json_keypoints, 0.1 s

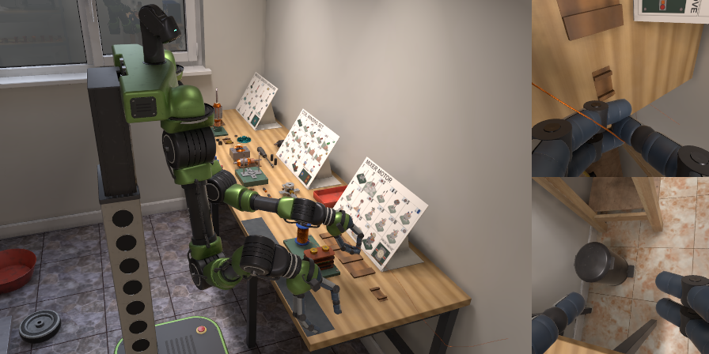R 313 -663 274, 37 -44 -82, -93 -22 -30, 54, tips 0 -36 145, 12 35 147, -12 35 147. L 620 -310 156, 52 -32 -79, 79 -17 59, 0, tips 0 2 143, 12 0 146, -12 -2 145. Base. Camera -110 -1357 1074, 31 83 -47, 94 -34 3
{"right": {"points": [268.7, -610.2, 372.1, 347.6, -654.9, 285.1, 278.4, -671.2, 262.7], "thumb": [0.0, -36.3, 145.3], "index": [11.5, 35.4, 147.0], "middle": [-11.5, 35.1, 147.0]}, "left": {"points": [557.5, -271.6, 251.0, 628.1, -311.4, 162.0, 612.3, -308.1, 150.2], "thumb": [0.0, 2.1, 143.1], "index": [11.5, -0.4, 145.9], "middle": [-11.5, -2.1, 145.1]}, "base": [0.0, 0.0, 0.000]}

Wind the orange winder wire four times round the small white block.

{"right": {"points": [268.7, -610.0, 372.2, 347.6, -654.8, 285.2, 278.4, -671.1, 262.7], "thumb": [0.0, -36.6, 145.7], "index": [11.5, 35.8, 147.0], "middle": [-11.5, 35.5, 147.1]}, "left": {"points": [553.4, -268.5, 267.3, 627.4, -325.2, 191.1, 613.5, -320.5, 176.9], "thumb": [0.0, -15.6, 132.4], "index": [11.5, 15.9, 137.2], "middle": [-11.5, 11.2, 137.9]}}
